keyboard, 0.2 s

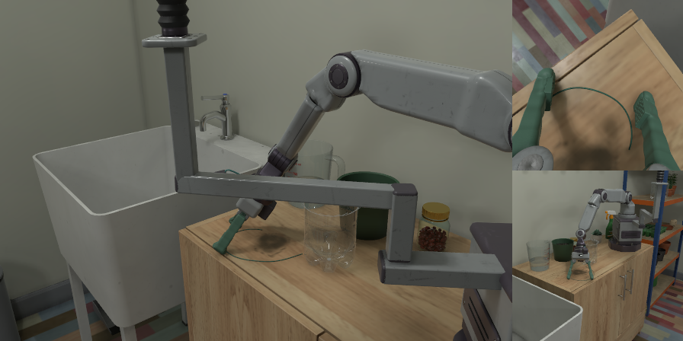R -73 503 906, -53 84 14, 25 0 97, 98. Camera 519, -1 37 93, 100 3 0

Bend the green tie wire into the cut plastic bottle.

> d3 s4 x2
